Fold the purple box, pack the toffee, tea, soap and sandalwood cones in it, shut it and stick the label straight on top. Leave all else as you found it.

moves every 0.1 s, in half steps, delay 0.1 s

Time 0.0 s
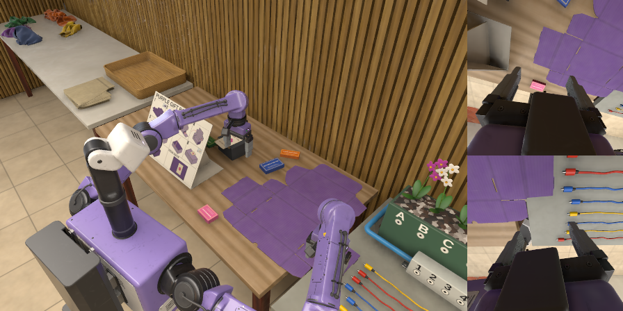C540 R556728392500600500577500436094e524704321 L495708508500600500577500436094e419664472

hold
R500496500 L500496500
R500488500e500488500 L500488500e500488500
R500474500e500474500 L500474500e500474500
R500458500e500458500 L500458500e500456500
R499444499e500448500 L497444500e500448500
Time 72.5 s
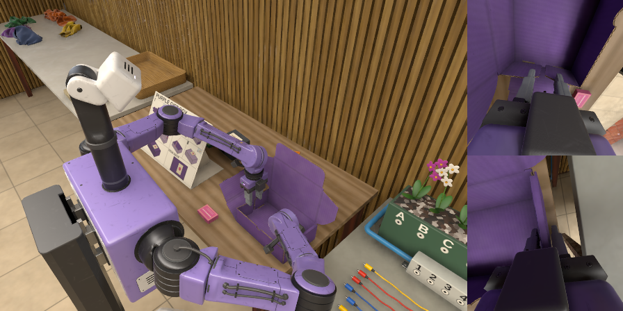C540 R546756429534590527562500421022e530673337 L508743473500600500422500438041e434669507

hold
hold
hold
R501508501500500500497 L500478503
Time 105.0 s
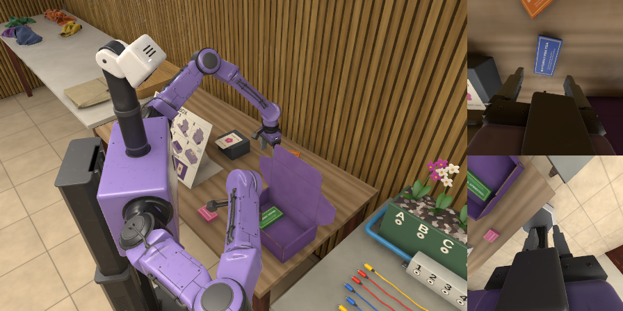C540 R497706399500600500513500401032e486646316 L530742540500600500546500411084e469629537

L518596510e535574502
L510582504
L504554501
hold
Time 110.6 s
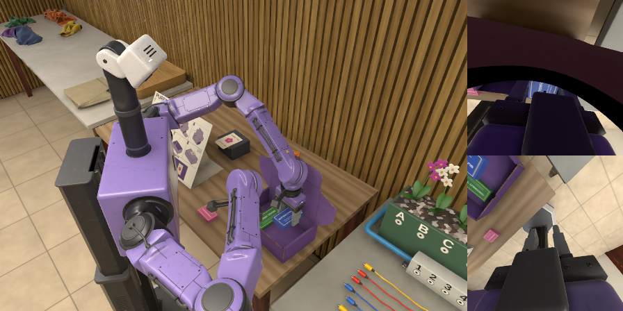C540 R497706399500600500513500401032e486646316 L536736444500600500561500421057e491640501

L500588500e516552485
L500594500e516560485
L500588500e513556485
L500574500e510552487
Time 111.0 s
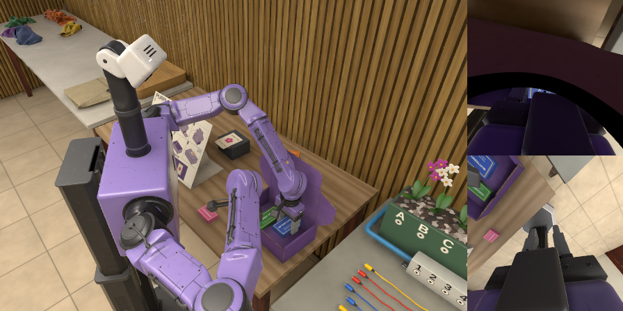C540 R497706399500600500513500401032e486646316 L537749444500600500561500421057e493647499

L499558499500500500514e506538489
L500536500
hold
hold
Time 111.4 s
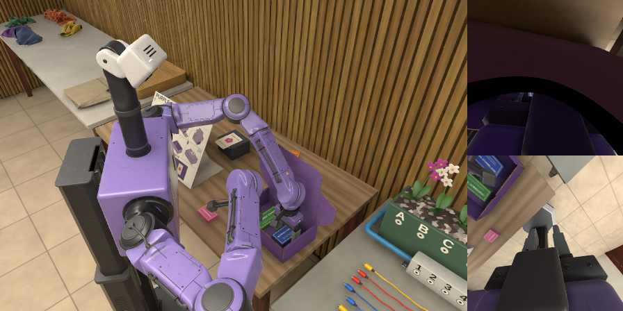C540 R497706399500600500513500401032e486646316 L537759444499600500561500421071e495654497

hold
hold
R501504521503484500540 L499472499
R502510545506468497540 L500440500
R501520579510444496533 L499398501e485432522
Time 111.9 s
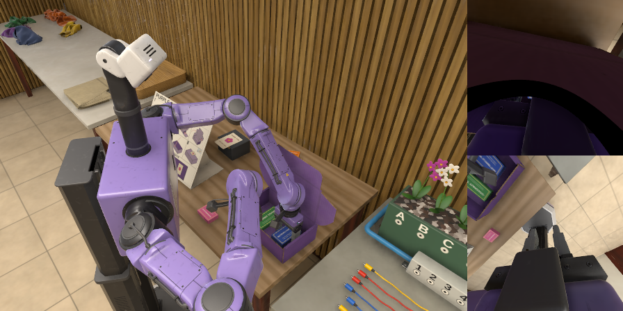C540 R497706400500600500515500401043e486646317 L537759444500600500561500421071e495654496

R498528602511426495500 L493372507499500499493e478418535
R491534617516414493500 L464378526500508497500e466408557
R482538620517408495500e569544586 L431400552501514496500e455406577
R471542620519406493500e563556586 L402436583502522493500e443414596
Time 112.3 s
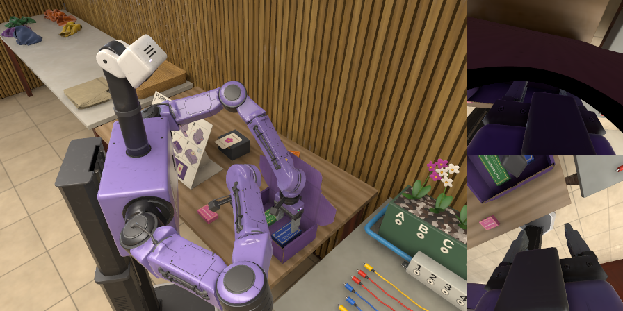C540 R498710414501600505548504413076e496648327 L535742445501600500560499420064e492642502

R461546615519406493500e556564587 L389464604503526492500e433428609
R450552612519406493500e546570589 L390484622503528492500e424448620
R443554608519406493500e539574590 L400496635503530492500e415468626
R436556606519404493500e531578590 L411504644502530493500e404486631
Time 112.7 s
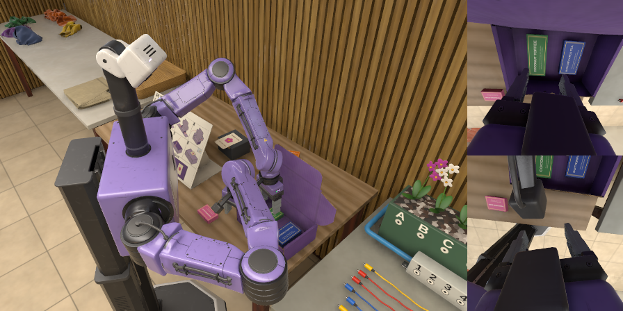C540 R492717432499599514585508449076e506657341 L520733460506600501549497413064e482629518

R433558603519404493500e522580592 L419508650502530493500e388502635
R429558602519404493500e514582595 L426508651502530493500e373520636
R426558599519406493500e505580595 L433510656503530492500e352540634
R425556595519408493500e498578593 L452510657504530490500e338560625
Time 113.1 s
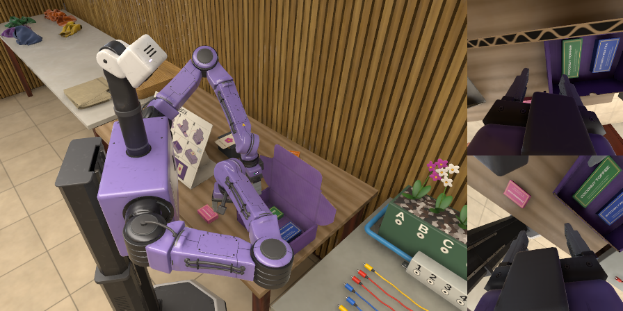C540 R482726449492597521600508500076e510669357 L507734484511599500534496406064e465628540

R426552588517412495500e490572590 L473510659504532490500e330584608
R435544574514424495500e486560578 L507510654504534490500e350594580
R449534557513440496500e486546561 L539512651503534492500
R468522536509462497500e489530538 L572512641503534492500
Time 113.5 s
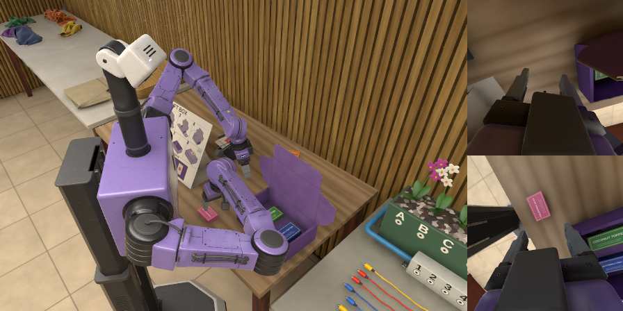C540 R471735463484596524588503547076e510680371 L502735509517598498517495402064e438640559

L598510634504532490500
L613508627504530490500
L621504623504528490500
L623502623503528489500
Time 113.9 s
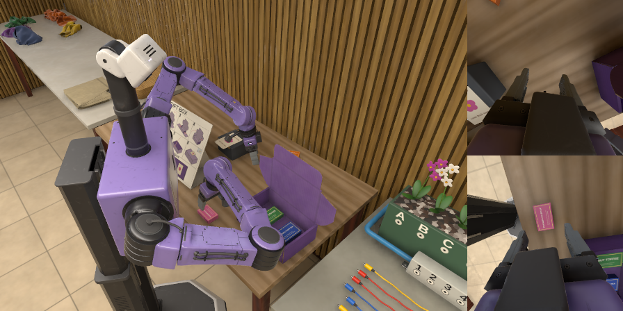C540 R467738468481595524579500561076e508684376 L516737531522598496498496400064e434647562

L625502621503528489500
L625502618503528489500e582526479
L619502613503528489500e584534475
L601504594503524489500
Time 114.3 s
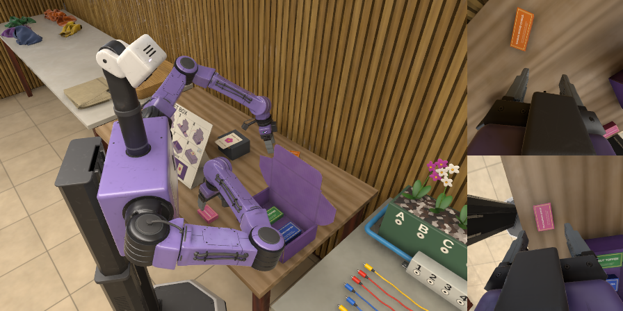C540 R467738468481595524579500561076e508684376 L535737550525597493483497402064e446647559

L579502574502518490500
R499500499 L549502545
L525500523
hold
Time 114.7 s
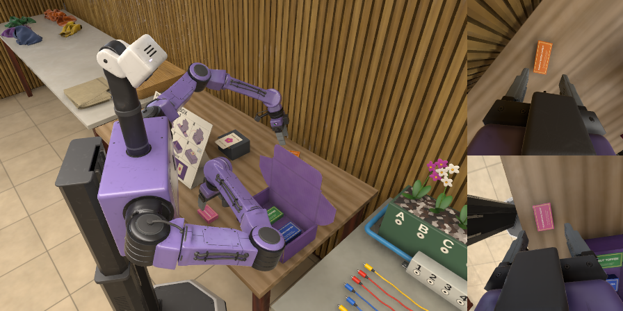C540 R467738468481595524579500561076e508684376 L550738563529595490471499404064e458653555

hold
L501500501
hold
R496514504
R488540514
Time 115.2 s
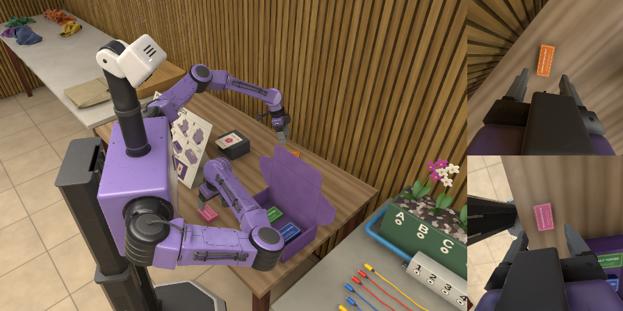C540 R467738468481595525579500561076e508684376 L550738564529595491471500404064e458653554

R480570522500498500500e483542522
R477592525e474556528
R477598522e471560522
R486590514e474552514
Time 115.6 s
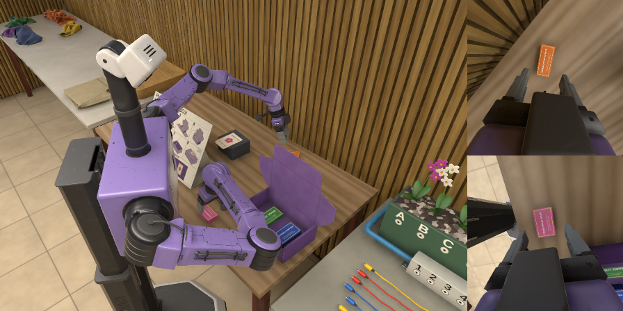C540 R464747471481595524579500562076e506689379 L550738564529595491471500404064e458653554

R491568505
R496540501
R497518500
hold
